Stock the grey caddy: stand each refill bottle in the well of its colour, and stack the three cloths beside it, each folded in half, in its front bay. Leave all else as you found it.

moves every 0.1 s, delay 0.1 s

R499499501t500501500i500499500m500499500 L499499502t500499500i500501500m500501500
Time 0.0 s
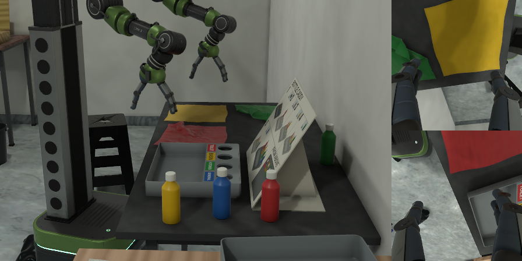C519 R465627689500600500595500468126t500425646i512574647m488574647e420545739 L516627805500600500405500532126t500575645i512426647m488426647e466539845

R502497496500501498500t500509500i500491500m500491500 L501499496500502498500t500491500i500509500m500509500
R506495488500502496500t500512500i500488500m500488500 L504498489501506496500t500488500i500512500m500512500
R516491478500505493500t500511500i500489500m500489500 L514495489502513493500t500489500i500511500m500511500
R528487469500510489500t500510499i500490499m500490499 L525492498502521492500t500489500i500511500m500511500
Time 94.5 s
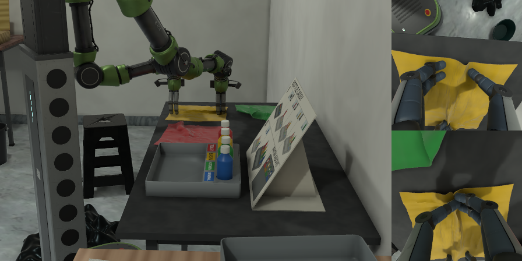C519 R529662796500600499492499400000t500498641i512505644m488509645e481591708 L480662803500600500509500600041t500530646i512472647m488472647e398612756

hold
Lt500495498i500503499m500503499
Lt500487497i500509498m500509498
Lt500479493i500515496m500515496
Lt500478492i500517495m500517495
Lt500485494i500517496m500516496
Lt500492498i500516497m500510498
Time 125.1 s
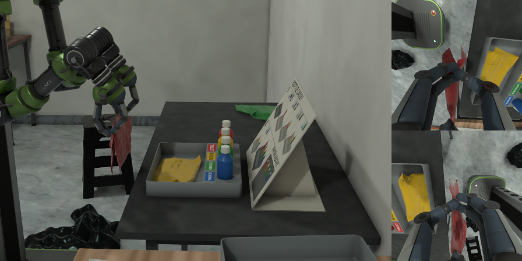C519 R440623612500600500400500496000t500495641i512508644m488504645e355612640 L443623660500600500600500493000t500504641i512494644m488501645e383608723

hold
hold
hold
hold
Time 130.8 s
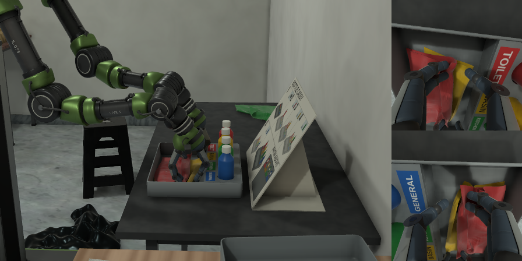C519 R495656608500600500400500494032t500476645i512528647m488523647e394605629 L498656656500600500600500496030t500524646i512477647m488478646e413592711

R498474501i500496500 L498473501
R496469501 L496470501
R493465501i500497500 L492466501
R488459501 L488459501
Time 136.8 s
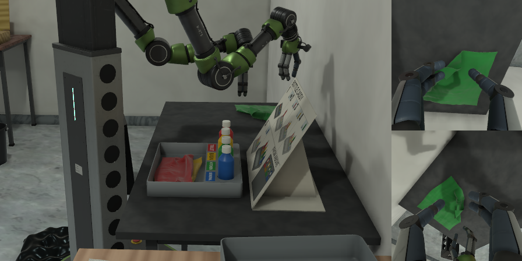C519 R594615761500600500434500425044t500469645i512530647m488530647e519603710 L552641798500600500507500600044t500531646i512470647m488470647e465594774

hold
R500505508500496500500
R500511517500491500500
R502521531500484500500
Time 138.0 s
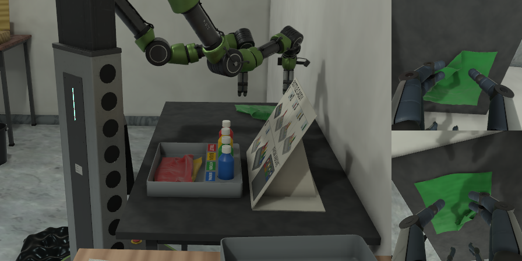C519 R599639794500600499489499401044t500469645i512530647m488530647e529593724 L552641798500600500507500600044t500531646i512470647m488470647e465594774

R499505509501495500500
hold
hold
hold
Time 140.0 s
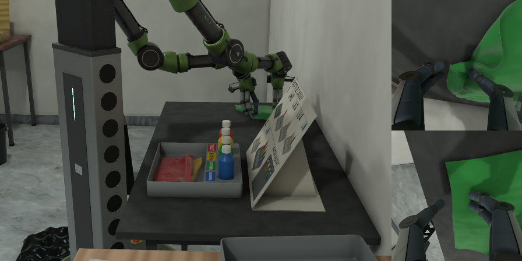C519 R592660820502597523495523403044t500469645i512530647m488530647e529587732 L562660784520590462553522582042t500529645i512470647m488470647e456599778

Lt500502501
Lt500503501
L498502499
R498500500
Ri500500499 Lt500504501
L498501500
Lt500505501
Ri500501500
hold
Ri500500501 L499502500
Lt500505501
hold
Lt500506501
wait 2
R499501500
Lt500507501
hold
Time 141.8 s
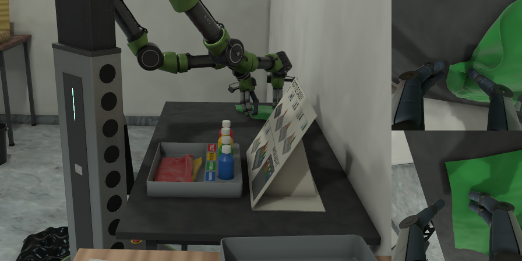C519 R592660820502597522495523403044t500469645i512530647m488530647e529587733 L562660784521590463553522582043t500530645i512470647m488470647e456600777

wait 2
Rm500501500 L498502499
L494502495
L489502490t500507501
L484503484
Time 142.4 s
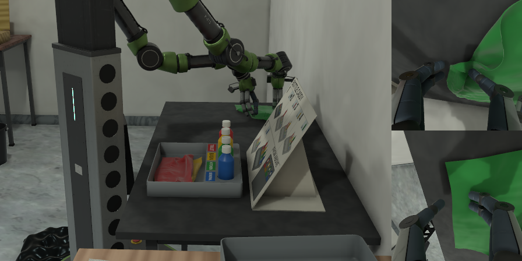C519 R592660820502597522495522403044t500469645i512530647m488530646e530587733 L561659783521590463553522582048t500535646i512470647m488470647e455600777

L480504481
L477505479t500498500
L476505478t500494499
L477505478t500493499
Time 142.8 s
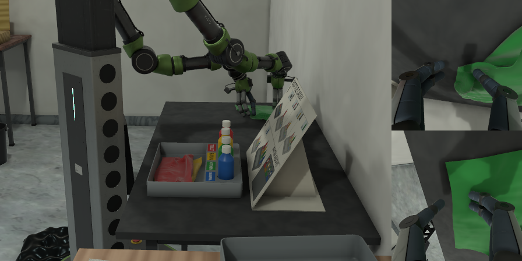C519 R592660820502597522495522403044t500469645i512530647m488530646e530587733 L556659778522590463553521582053t500540646i512470647m488470647e448604774

R499500500 L478504478t500492499
R499493499 L478504478t500492500
R499484498 L478503478t500493500
R502471491498500500500 L478503478t500494500
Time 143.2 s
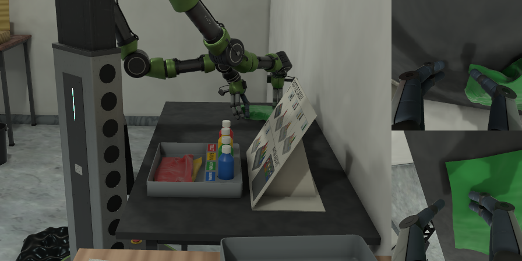C519 R592659820502597522495522403044t500469645i512530647m488530647e529588732 L549660771521590463553521582045t500532645i512470647m488470647e441607772

R506463481496501500500m500499500 L478502478
R512464466492501501500 L481497481
R517470455489502501500 L485490485
R520476449487502501500 L491477493500499501500
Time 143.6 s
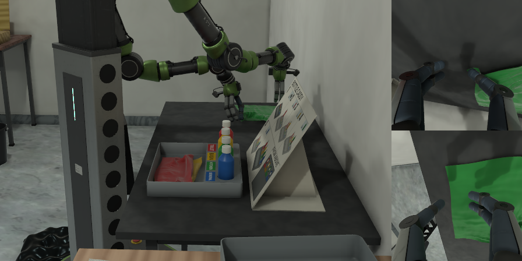C519 R594648813501599517494517402044t500469645i512530647m488530647e528591728 L543660765521590463553522582042t500529645i512470647m488470647e435609770

R519480450487502501500 L498467504502497502500t500501500
R515484458489502501500 L506466522507492505500t500502500
R511488469491501501500 L512472538512486509500t500503500
R505493482 L516478551515482512500
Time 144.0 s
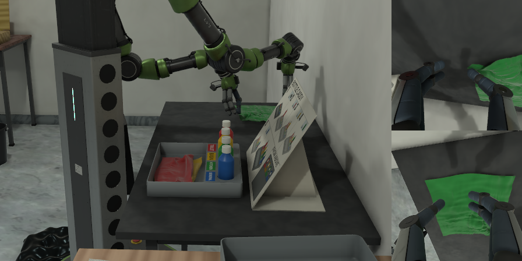C519 R600642797500600504492504400044t500469645i512530647m488530647e530591724 L543650768520593468548520586042t500530645i512470647m488470647e440607771

R503496492497500500500 L518481556517479514500
R500498497 L518483556516479515500
L517484553515479515500
L513486544512482513500
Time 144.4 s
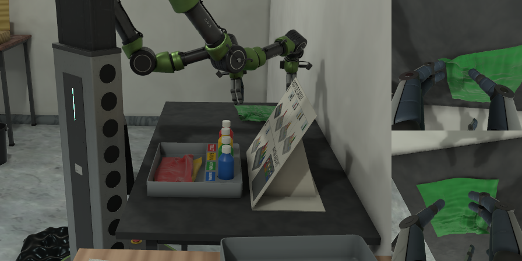C519 R602641793500600500492500400044t500469645i512530647m488530647e531591724 L550644786510599489524509597044t500531645i512470647m488470647e457599772

L509489533509486510500
L505493519
hold
hold
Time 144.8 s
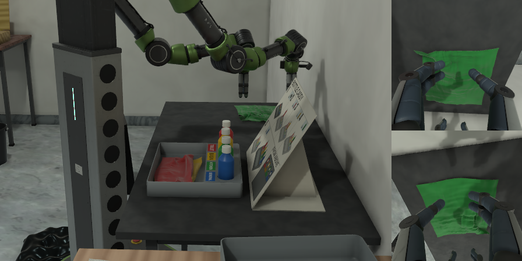C519 R602641793500600500492500400044t500469645i512530647m488530647e531591724 L554641797500600499509501600044t500531645i512470647m488470647e466593774

hold
L499499499500500500500
hold
hold
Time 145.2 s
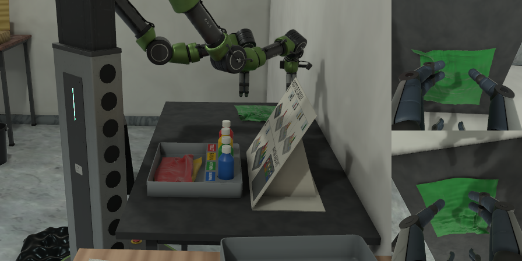C519 R601641793500600500492500400044t500469645i512530647m488530647e531591724 L554641797499600500509501600044t500531645i512470647m488470647e466593774

R499506500t500505500i500495500m500495500 L499507498500499500500t500495500i500505500m500505500
R499515499499499500500 L500516496
R499526498499498500500i500495500m500495500 L500527494499498500500i500505500m500505500
R500533497499497500500t500503500m500498500 L501533492499497499500m500502500
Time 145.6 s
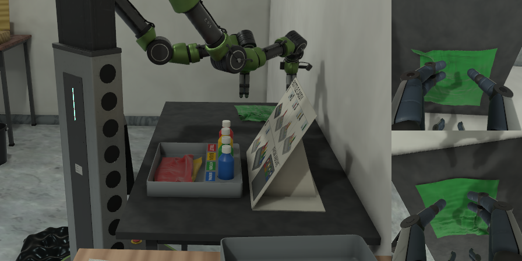C519 R601644793500600500492499400036t500473645i512526647m488526646e531591724 L554644797499600500508500600036t500527645i512474647m488474647e466593774

R500536497t500509498i500493498m500493499 L501536492t500491498i500507498m500507498
R500536497499498499500t500502499i500497499m500498499 L501535493500498499500t500497499i500503499m500502499
R499531497t500499500i500501500m500501500 L500531495t500493498i500506499m500506499
R498525498m500503501 L499525498500499500500t500503501i500497501m500498501
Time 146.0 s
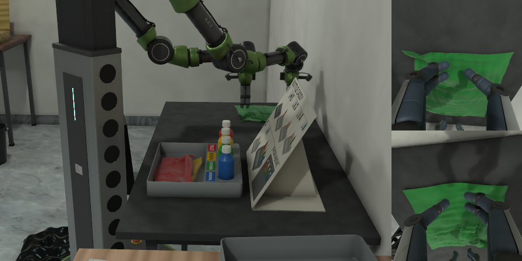C519 R602657792500600498495498400028t500477644i512522646m488522646e532590724 L555657794500600499505501600025t500521644i512479646m488479645e468592773

R498515499t500498501 L498516499m500497501
R498507500
Lt500502501
hold
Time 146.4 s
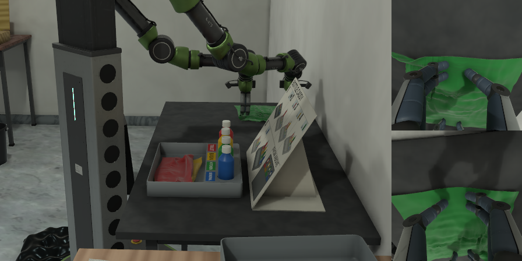C519 R602661792500600498495498400031t500476645i512524646m488524647e532590724 L555662794500600499504501600030t500524645i512477646m488477646e468591773

hold
Rt500499501 L499501500t500502500
R499502500 L499503500
R499504500 L499504500
R499505500t500498501 L499505500t500503501
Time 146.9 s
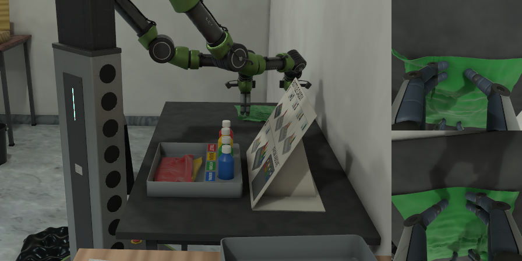C519 R602661792500600499495499400031t500476645i512524646m488524647e532590725 L555662794500600499504501600031t500524645i512477646m488476646e469591773

R499506499
L499506501
Rt500497501 Lt500503502i500498501
Rm500499500
Rt500496501 Li500498501
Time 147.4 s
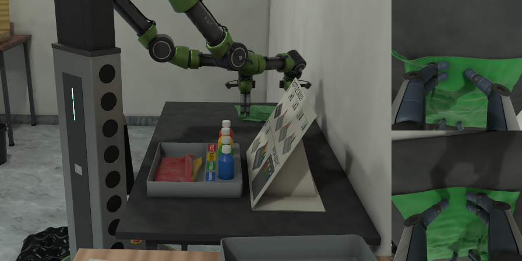C519 R602661792501600499495499400031t500476645i512524646m488524647e533589725 L555662794500600499504501600030t500523645i512476646m488476646e469591773

hold
Lt500505502
Rt500496501 Li500498501
Rt500497501m500498499 Lt500503501i500499501
Rt500503501i500496501m500495500 Lt500496500i500504500m500504500
Ri500496500
R498506499t500504500i500495500m500496500 Lt500496500i500505500m500504500
Rt500501500i500499500m500495500 Lt500501500i500501500m500504500
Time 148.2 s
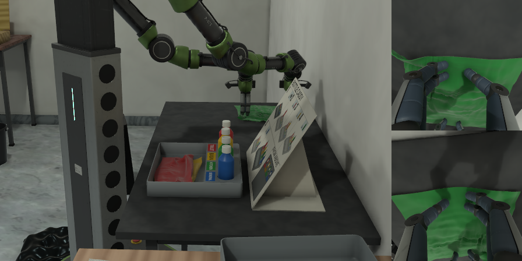C519 R602661792501600499495499400027t500478646i512524647m488520647e533589725 L555661794500600499504501600028t500522645i512476647m488480646e469591773

Rm500495500 Li500501500m500504500
Rm500495500 Lm500504500
Rm500495500 Lm500504500
Rm500495500 Lm500504500
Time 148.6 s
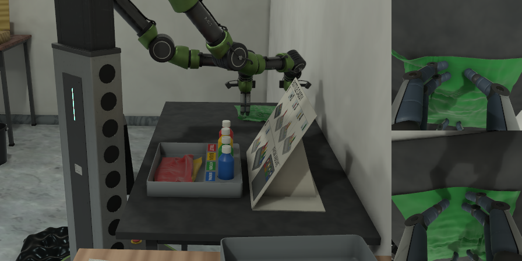C519 R602661792501600499495499400025t500477645i512524647m488515647e533589725 L555662794500600499504501600027t500523645i512476646m488483647e469591773

Rm500495500 Lm500505500
Ri500499500m500494500
Rm500497500 Lt500497500i500503500m500504499
Rt500509497i500493498m500493497 Lt500488496i500509497m500510496
R499507499t500517494i500487496m500487494 Lt500480493i500515495m500515494
Rt500522491i500483494m500483492 Lt500480492i500517495m500514494
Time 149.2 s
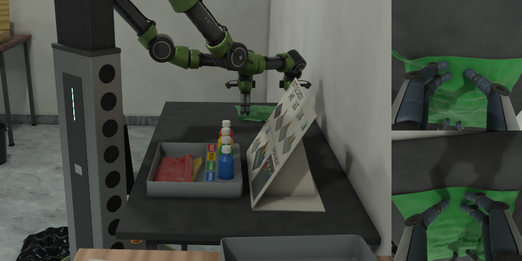C519 R602662791500600498495498400014t500484643i512520645m488510645e533589725 L555662793500600499504501600012t500514642i512479645m488492644e469591773

Rm500485494 Lt500487495i500516496m500510496
Rt500509496i500486496 Li500513497m500507498
Rm500492498 Lt500510507i500492504m500494505
Rt500506498i500490498 L497502501t500508507m500496505
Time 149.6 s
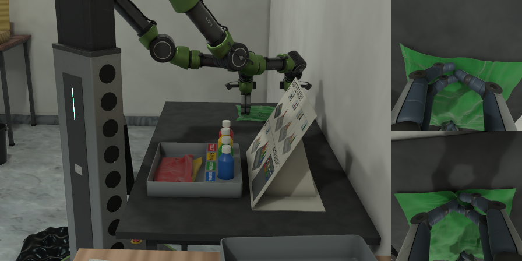C519 R602662792500600498495498400000t500495639i512511643m488501642e533589725 L555663794500600498504502600000t500506640i512490642m488497643e469591773

Rt500506498m500492497 Lm500497504
Rt500507498i500492498m500491496 Lt500501503m500500503
Rt500508497m500490496 Lt500499502m500501502
R499500500 L499500500500500500500m500502502
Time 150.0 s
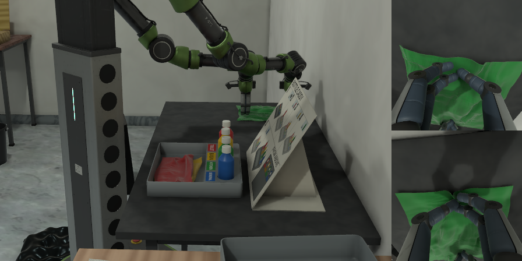C519 R602662792500600498495498400000t500495640i512509643m488500643e533589725 L555662794500600499504501600001t500509644i512484645m488497645e469591773

Rt500508497i500492497 Lt500497501m500503501
Lt500496500
Rt500509496i500492497m500490495 Lt500495500m500501500
Ri500491497 Lt500494500
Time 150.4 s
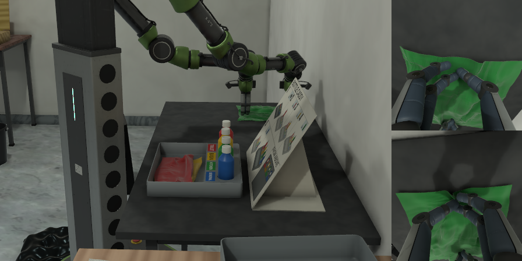C519 R602662792500600498495498400000t500495640i512508643m488500643e533589725 L555661794500600499504501600001t500507646i512481646m488498647e469591773

Lt500496498i500502499m500504498
Lt500488493i500510497m500511495
Rt500510496m500490495 Lt500481489i500516495m500517492
Lt500481489i500515495m500519491
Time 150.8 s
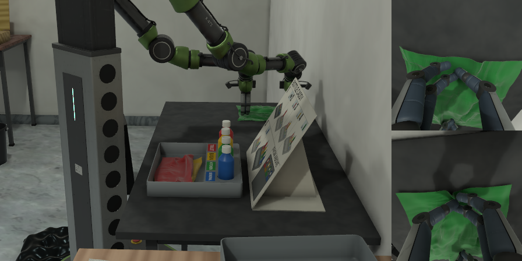C519 R602662792500600498495498400000t500495640i512508644m488499643e533589725 L555662794500600499504501600000t500501643i512488644m488498647e469591773

hold
Ri500491496m500489495
Rt500510495
Ri500490496
hold
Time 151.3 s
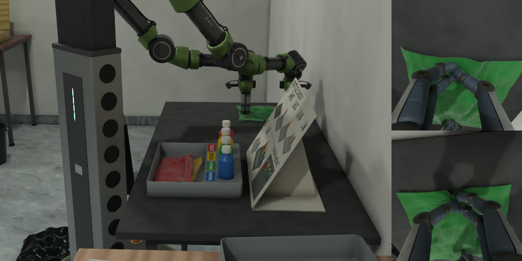C519 R602662792500600498495498400000t500495641i512508644m488499644e533589725 L555662793500600499504501600000t500499643i512492643m488499646e469591773

Rt500511495 L499499501t500488492i500505498m500516492
L499494501t500500498i500498501m500503497
L499488501t500518502i500489503m500486500
Rm500489494 L499483501t500525503i500485503m500478500
R499501499 L499483500
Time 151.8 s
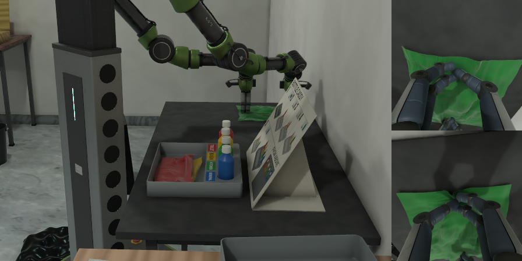C519 R602662792500600498495498400000t500495641i512508644m488499644e533589725 L555659794500600499504501600009t500512644i512484646m488489646e468591773

Rm500488494 Li500492501
Lm500494500
Lt500502500
hold
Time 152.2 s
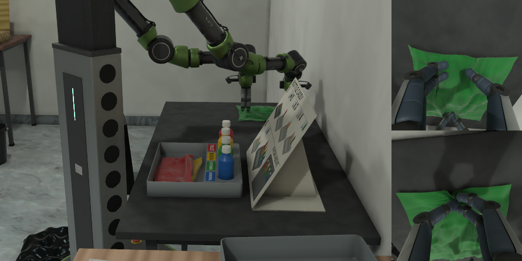C519 R602662792500600498495498400000t500495641i512508644m488499644e533589725 L555656794500600499504501600032t500525645i512476646m488476646e468592773

hold
L499501502
L499504507499500500500
L499510511
L499515509
L499517505
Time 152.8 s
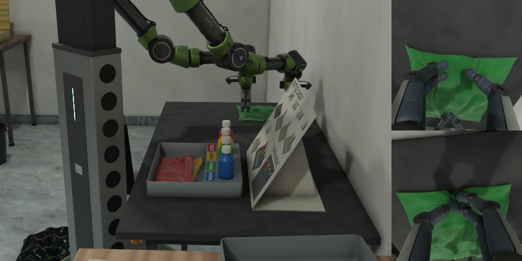C519 R602662792500600498495498400000t500495641i512508644m488499644e533589725 L555658796500600498504502600032t500525645i512476646m488476646e469591774

hold
L499505501500500500500
hold
hold
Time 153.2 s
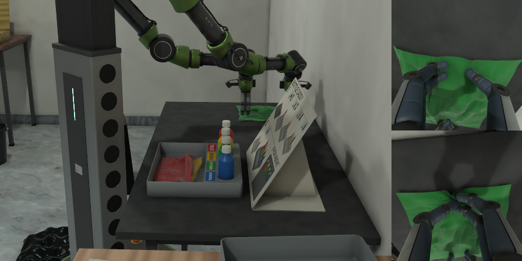C519 R602662792500600498495498400000t500495641i512508644m488499644e533589725 L555662797500600498504502600031t500524645i512476646m488476646e469590774

hold
L499502500
L499504500t500501501
L499505499
L499506499t500502501
Li500501500
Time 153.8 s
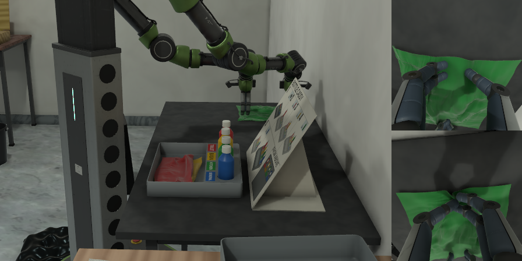C519 R602662792500600498495498400000t500495641i512508644m488499644e533589725 L555662797500600499504501600031t500524645i512475646m488476646e470590774

L499507499
hold
Lt500503501
hold
Lt500503502
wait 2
Li500501501
Lt500504502
L499506499500500500500
Li500501500
Lt500504501i500501500
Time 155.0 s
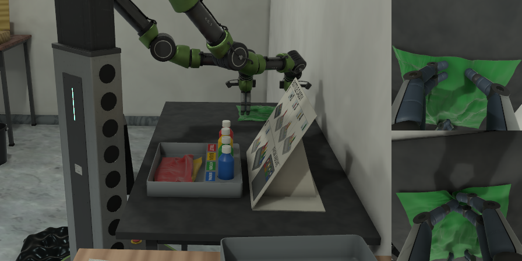C519 R602662792500600498495498400000t500495641i512508644m488499644e533589725 L555661797500600500504500600031t500525646i512476647m488476646e470590774

hold
Lt500504501
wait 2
Lt500496500i500505500m500504500
Lt500495500
Lm500504500
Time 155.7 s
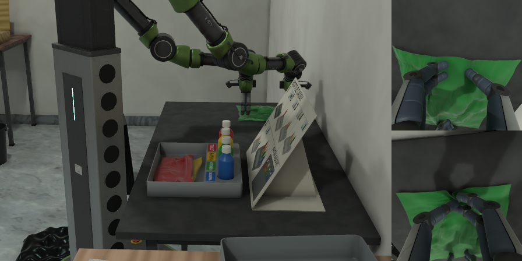C519 R602662792500600498495498400000t500495641i512508644m488499644e533589725 L555661797500600500504500600030t500524646i512476647m488478646e470590774

Lt500499500i500501500m500504501
Lm500504500
Lm500505500
Lm500506500
hold
Lt500493498i500505499m500505498
